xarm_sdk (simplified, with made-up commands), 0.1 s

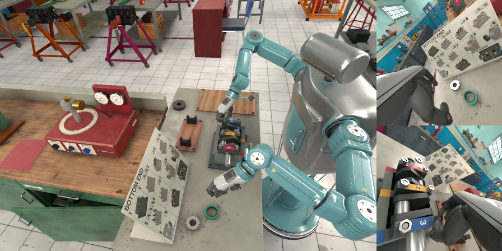R 475 -76 130, 0 0 -100, 82 58 -1, 6, tips 18 31 107, 18 61 108, 6 43 74. L 507 384 203, 0 0 -100, -95 -31 0, 31, tips 16 -15 108, 16 -79 109, 6 -44 74. Base. Camera 561 781 938, 9 -71 -70, -100 -6 -7
right.set_servo_cartesian([475.3, -76.2, 130.0, -179.7, 0.1, 125.2])
right.set_gripper_position(50)
right.move_thumb(17.6, 31.5, 106.7)
right.move_index(17.9, 61.2, 108.2)
right.move_middle(6.3, 43.1, 73.8)
left.set_servo_cartesian([507.5, 384.2, 202.7, 179.8, 0.0, -71.7])
left.set_gripper_position(277)
left.move_thumb(16.0, -15.0, 107.8)
left.move_index(15.9, -79.1, 108.6)
left.move_middle(6.2, -43.5, 74.2)
base.move(0.0, 0.0, 0.0)

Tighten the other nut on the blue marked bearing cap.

right.set_servo_cartesian([475.4, -76.2, 130.0, -179.7, 0.1, 121.7])
right.set_gripper_position(63)
right.move_thumb(18.1, 30.7, 105.7)
right.move_index(18.3, 58.4, 107.9)
right.move_middle(6.3, 43.1, 74.0)
left.set_servo_cartesian([507.9, 384.2, 202.5, 179.8, 0.0, -71.7])
left.set_gripper_position(275)
left.move_thumb(16.0, -14.9, 107.9)
left.move_index(15.6, -78.6, 108.8)
base.move(0.2, 0.1, 0.0)
